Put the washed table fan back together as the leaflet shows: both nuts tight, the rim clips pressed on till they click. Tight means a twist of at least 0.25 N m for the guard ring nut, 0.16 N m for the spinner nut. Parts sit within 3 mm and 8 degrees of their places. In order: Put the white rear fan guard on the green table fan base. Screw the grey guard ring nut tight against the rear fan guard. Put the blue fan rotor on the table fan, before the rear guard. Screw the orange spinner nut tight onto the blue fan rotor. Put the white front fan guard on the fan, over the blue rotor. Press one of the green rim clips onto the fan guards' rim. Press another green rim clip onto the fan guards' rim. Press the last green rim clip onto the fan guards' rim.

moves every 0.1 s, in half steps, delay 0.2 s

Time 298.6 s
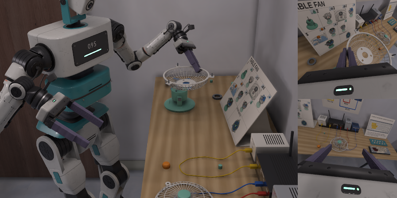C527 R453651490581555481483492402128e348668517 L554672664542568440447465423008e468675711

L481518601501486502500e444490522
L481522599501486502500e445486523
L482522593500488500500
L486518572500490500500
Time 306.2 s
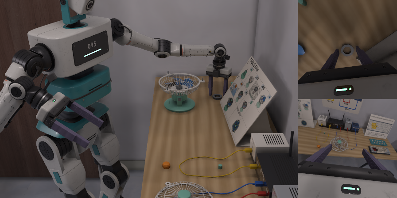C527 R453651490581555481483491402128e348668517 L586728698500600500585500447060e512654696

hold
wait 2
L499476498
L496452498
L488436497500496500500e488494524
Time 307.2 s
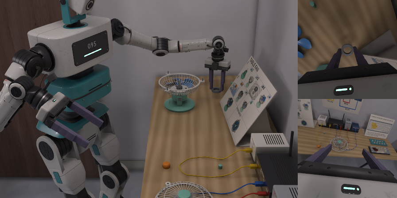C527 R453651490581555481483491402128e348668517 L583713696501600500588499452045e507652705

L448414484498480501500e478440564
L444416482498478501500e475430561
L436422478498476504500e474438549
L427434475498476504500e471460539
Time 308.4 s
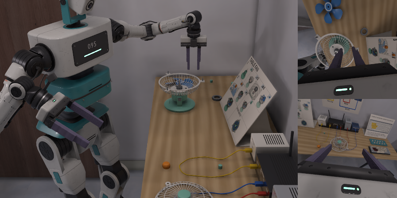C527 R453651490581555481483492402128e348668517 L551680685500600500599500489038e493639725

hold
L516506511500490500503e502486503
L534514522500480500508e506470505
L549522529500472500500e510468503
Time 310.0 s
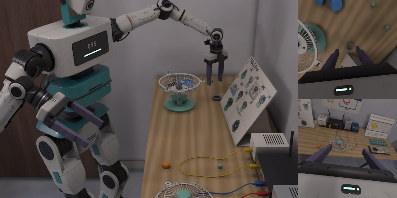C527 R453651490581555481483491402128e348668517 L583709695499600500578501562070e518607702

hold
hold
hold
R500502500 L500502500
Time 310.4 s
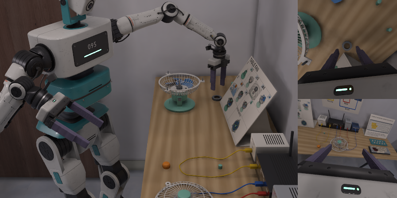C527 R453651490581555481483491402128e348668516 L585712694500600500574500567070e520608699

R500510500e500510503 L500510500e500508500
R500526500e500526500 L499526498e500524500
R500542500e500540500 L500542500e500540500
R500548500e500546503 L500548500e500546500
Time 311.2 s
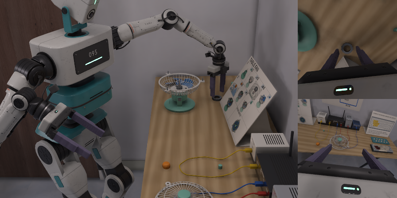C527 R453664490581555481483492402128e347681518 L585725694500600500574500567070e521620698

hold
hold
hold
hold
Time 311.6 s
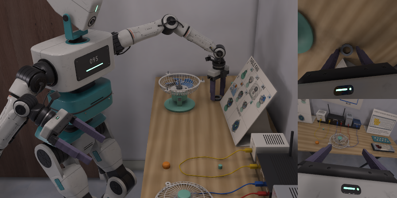C527 R453667490581555481483491402128e348683516 L585728694500600500574500567070e520623699

L498500501500506500497
L497500500500514500494
R500500500 L497500500500520500500
L497500500500524500500
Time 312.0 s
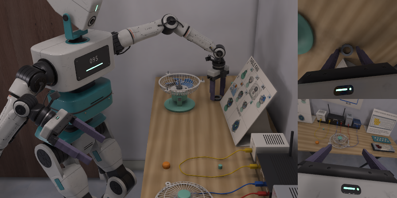C527 R453667490581555481483491402128e348684517 L585728694500600500577500563064e520623699

L498500501500522500500
L500500500500516500500
hold
L500502500500502500503
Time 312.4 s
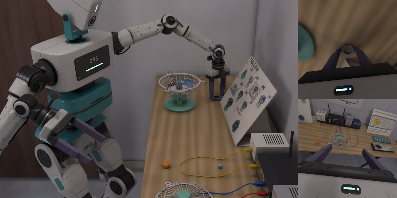C527 R453667490581555481483492402128e348684517 L585728694500600500586500551064e520623700

L500500500500500500474
hold
hold
hold
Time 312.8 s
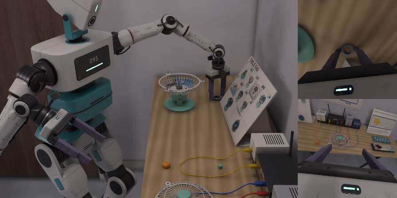C527 R453667490581555481483491402128e348684517 L585728694500600500587500550067e520623700

hold
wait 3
R500496500 L500496500
R500482500e500482500 L500484500e498482501
R500466500e498464501 L500466500e498466501
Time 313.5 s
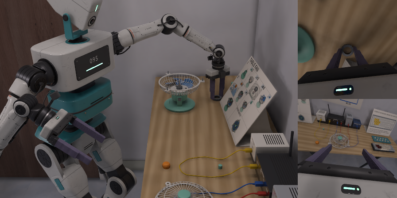C527 R453667490581555481483492402128e348683516 L585728694500600500587500550049e520623700

R500454500e499454498 L500454500e498456501
R500450500e502452493 L500450500e498452504
R500452500e501454494 L500452500e498454501
R500458500e500458500 L500458500e500458500
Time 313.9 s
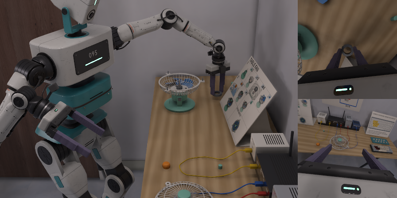C527 R453657490581555481483492402128e348674515 L585718694500600500587500550049e519614701

R500470500e497466510 L499470498e503464498
R500486500e498482511 L500486500e502478496
hold
hold
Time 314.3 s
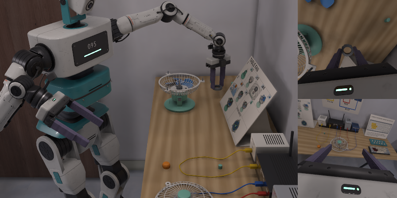C527 R453650490581555481483491402128e348667517 L585711694500600500587500550049e520607700

hold
hold
L498480501500506500500
L498456504500512500500
L498432504500516500500
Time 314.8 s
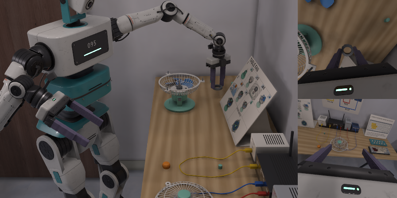C527 R453650490581555481483491402128e348667517 L585711694500600500587500550049e519606701

L496418505501520502500
L496412505501524502500
L492410503501526502500
L479412498500526500500e467482537
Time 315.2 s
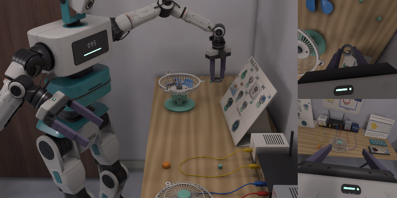C527 R453650490581555481483491402128e348667517 L584695695500600500593500537050e514599706

L466418491500528500500
L451432484501526502500
L445446479501524502500
L449464478501518502500
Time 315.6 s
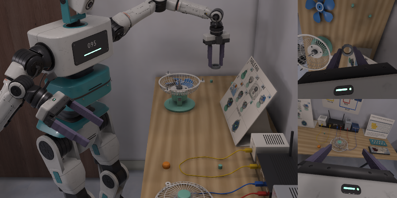C527 R453650490581555481483492402128e348667517 L579677694501600500599499517050e505596715

L460480483500512503500
L476494491500506503500
hold
hold
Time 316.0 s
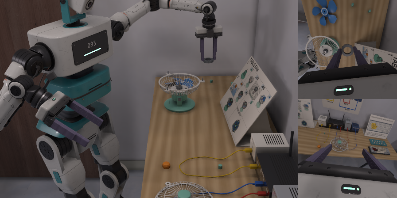C527 R453650490581555481483492402128e348667517 L569670690501600500600499505050e500598720

hold
hold
L499502496500502500500e501508502
L494506485500504500500e502518503
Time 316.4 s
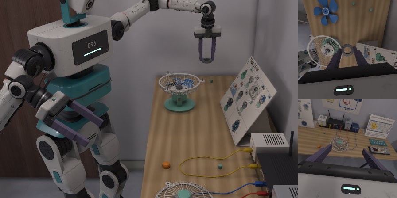C527 R453650490581555481483491402128e348667517 L569670690500600500600500505049e500598720

L487514475500506500500e502528506
L481516467500508500500e503542508
L479516468500508500500e503554508
L481514474500506500500e503566508
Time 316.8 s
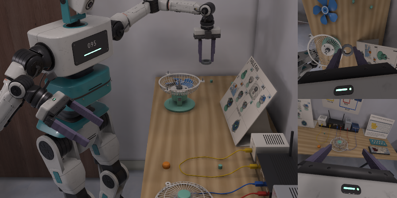C527 R453650490581555481483491402128e348667517 L567672686500600500600500501050e501604722

L483512477498504501500e504564499
Re498500501 L482512479498504501500e503548500
L477514479501506502500e497530502
L472514479501506502500e495522504
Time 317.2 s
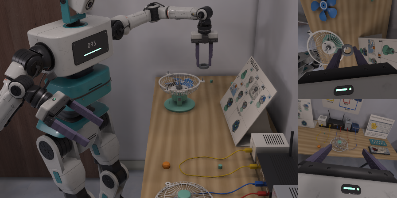C527 R453650490581555481483491402128e348667517 L563675680500600500600500497050e501617722

L469510478500504500500e490520507
L463512487e486528508
L462510499498498501500e480530513
L465504506498494501500e478534511
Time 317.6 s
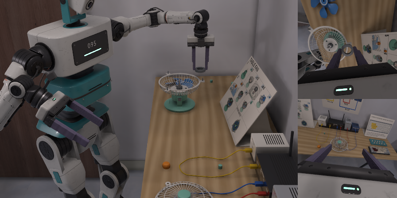C527 R453650490581555481483491402128e347667517 L557678675500600501600500493049e499623723

L467500517501492502500e475528513
L475494523500490500500e476524511
L477496529501490502500e476524511
L482496526501492502500e480516510
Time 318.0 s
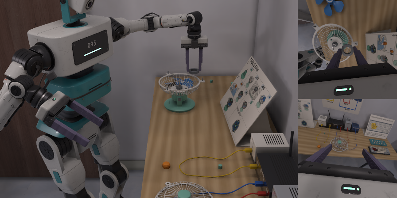C527 R453650490581555481483491402128e348667517 L549678678500600500600500498049e493630726

L485498521501492502500e484506509
L493496510
L496498505
hold
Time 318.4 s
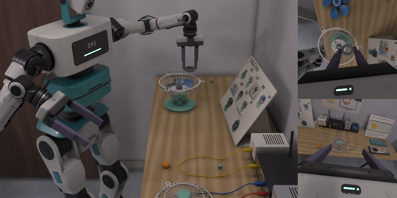C527 R453650490581555481483492402128e348667516 L545677683500600500600500505049e490632728

hold
L485508494
L470518490e480514507
L456526488e471514511
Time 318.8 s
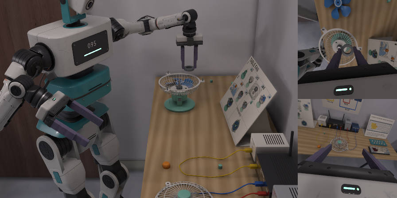C527 R453650490581555481483491402128e348667516 L545677683500600500600500504049e489633728

L450528487e467518512
L456524488e472520509
L468518491
L484510495
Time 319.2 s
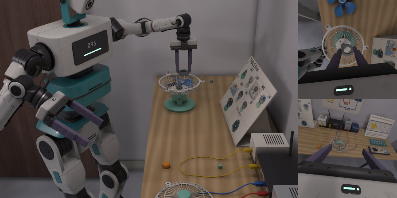C527 R453650490581555481483491402128e348667517 L535683680500600500600500504049e483637730

hold
hold
hold
L500516500
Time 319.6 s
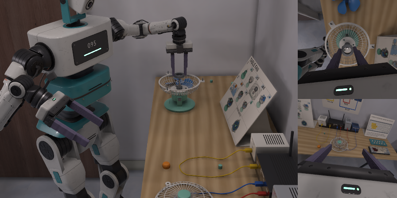C527 R453650490581555481483491402128e348667517 L532685679500600500600500504049e482638730

L500532500
L500538503
L500536503499500498500
L498528501
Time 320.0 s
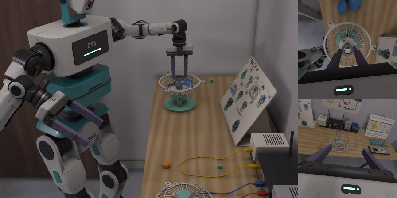C527 R453650490581555481483491402128e348667517 L532690679499600500600501505049e480639731

L500520500
L502516499
L500516500
L500514500
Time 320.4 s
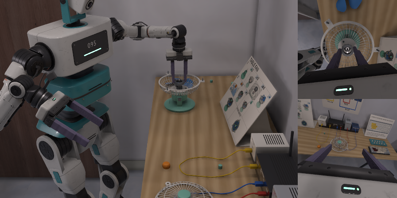C527 R453650490581555481483491402128e348667517 L532696679500600500600500504049e478640731

L500514500
L500516500
L500514500
L500508500
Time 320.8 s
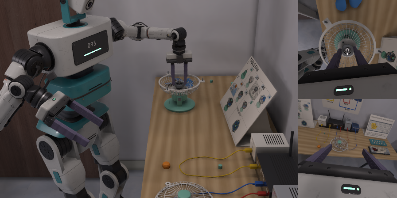C527 R453650490581555481483491402128e348667517 L532699679500600500600500504049e478641731

hold
hold
L500502500500544500500
L500502500500590500500e504480505
L500502500500608500500
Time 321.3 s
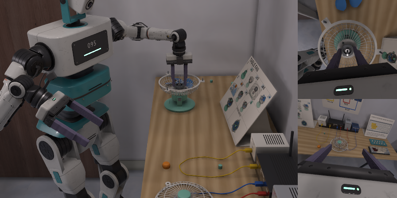C527 R453650490581555481483491402128e348667517 L532700680500600500600500500049e478640731

L499502498500608500500
L499502498500608500500
L499502498500608500500
L497502500500608500500e499506498
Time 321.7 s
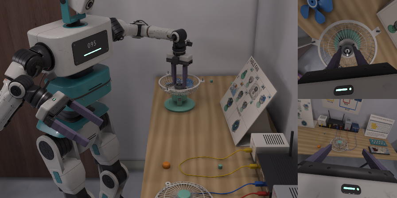C527 R453650490581555481483491402128e348667517 L532700679500600500569500428049e479637732

L497502500500608500500
L497502500500608500500
L497502500501608502500
L497502502501608502500e500506497
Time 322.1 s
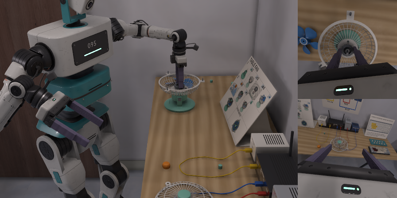C527 R453650490581555481483492402128e348667516 L533700679500600500494500400049e479637732

L497502502501608502500
R500500500 L497502502501608502500
L497502502501608502500
L498502504501608502500e499508498
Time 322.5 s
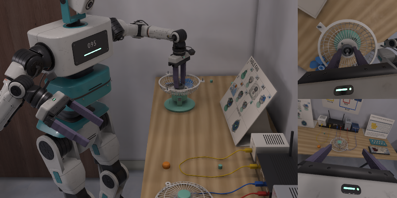C527 R453650490581555481483491402128e348667517 L532700679500600500423500437049e479637732

L498502504501608502500
L498502504500608500500
L499502506500608500500
L499502506503608500500e502500499
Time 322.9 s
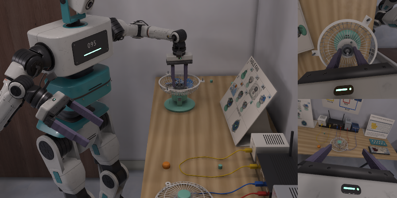C527 R453650490581555481483492402128e348667517 L532700679500600500401500514049e478637732

L501502504502608499500
L501502504502608499500
L501502504502608499500
L501502504502608499500e499506498
